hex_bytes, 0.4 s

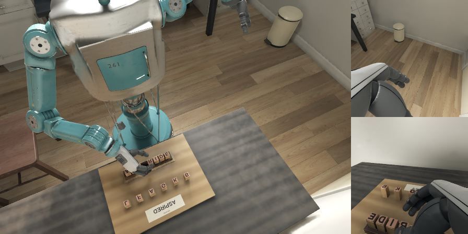R -112 792 269, 60 75 29, 39 4 -92, 33, tips 15 23 125, 23 71 126, 7 71 125. L 258 481 667, 42 75 -52, -34 -40 -85, 96, tips 15 12 123, 21 -106 124, 4 -106 125. Base. Camera 1675, 0 86 51, 100 0 0

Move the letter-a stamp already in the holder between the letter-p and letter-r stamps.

56A8245F37E57DC7F4A8F800800800800800800800800800800800800800800800000800800800800800800800800800800800800
